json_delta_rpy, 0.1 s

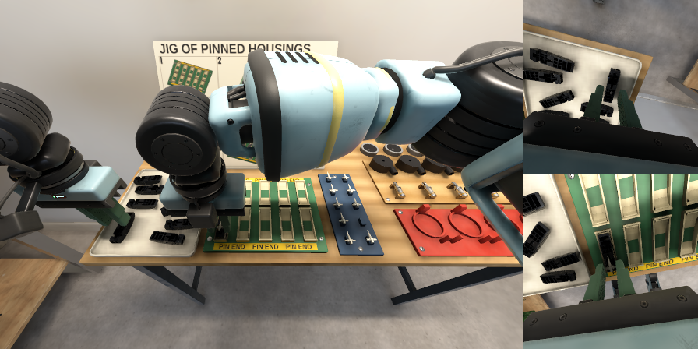R 395 81 41, 0 0 -100, 1 -100 0, 18. L 408 286 42, 0 0 -100, 0 100 0, 25. Base. Head 0 48. Camera 236 0 357, 67 0 -74, 0 -100 0

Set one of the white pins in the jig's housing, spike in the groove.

{"right": {"position": {"x": -0.8, "y": 0.3, "z": -3.0}, "rotation": {"roll": 0.5, "pitch": 0.0, "yaw": -0.5}, "grip": 0.14}, "left": {"position": {"x": 0.1, "y": -0.5, "z": -6.4}}}
